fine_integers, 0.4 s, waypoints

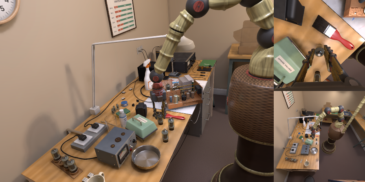R 592 126 67, 1 0 -100, -83 -56 -1, 36. Base. Camera 232 1075 764, 42 -79 -44, -91 -40 -14
59164,12566,6728,-27686,14745,-197,3585,0,0,0

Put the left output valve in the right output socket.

51579,8303,16770,-28793,13731,-4497,2609,9,-2,1
